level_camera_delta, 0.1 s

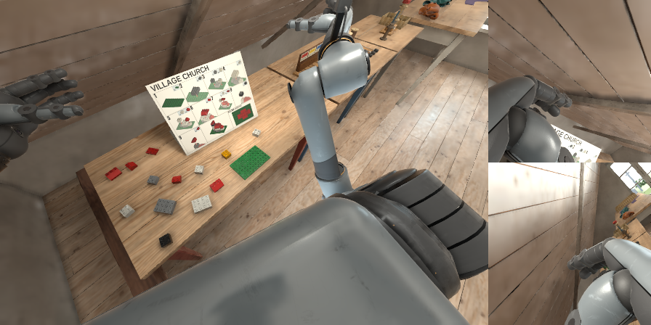R 166 143 520, -52 6 85, 84 -14 53, 96, tips 17 -13 122, 29 106 123, 6 107 125, -18 107 121. L -326 186 269, 79 5 61, 61 0 -79, 96, tips 17 13 122, 29 -106 124, 6 -107 125, -18 -107 121. Camera 602, 0 84 54, 100 0 0

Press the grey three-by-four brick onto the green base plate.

L500500500500500500500m500505500r500501500
